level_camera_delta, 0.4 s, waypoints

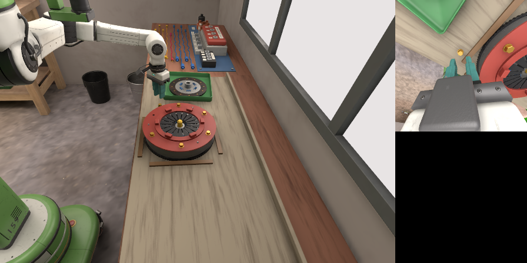R -144 581 876, 0 100 0, 79 0 -61, 24. Base. Camera 696, 4 68 73, 100 -6 0

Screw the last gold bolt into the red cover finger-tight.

R498529501500406500500 B500500500
